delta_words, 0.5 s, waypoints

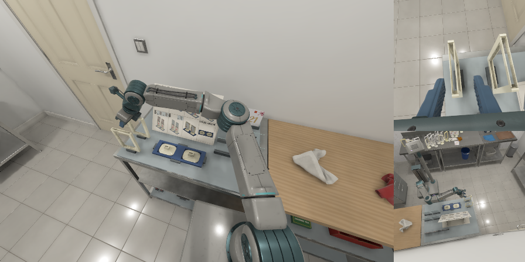R -336 484 482, -54 82 17, 33 2 94, 39. Base. Camera 747, 0 75 66, 100 0 0

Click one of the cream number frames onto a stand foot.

R left 15 down 4 near 7 tipaway 2 ccw 2 tipleft 1 B500500500
